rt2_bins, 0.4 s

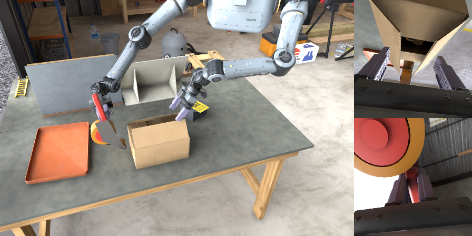R 652 -485 273, 84 54 0, -53 83 17, 22. L 479 -209 224, 31 -48 -82, 84 54 0, 85. Base. Camera 1478 48 999, -76 -19 -62, -25 97 1

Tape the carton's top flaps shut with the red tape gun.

0 128 128 128 128 128 128 255 128 128 94 127 127 128 113 128 128 128
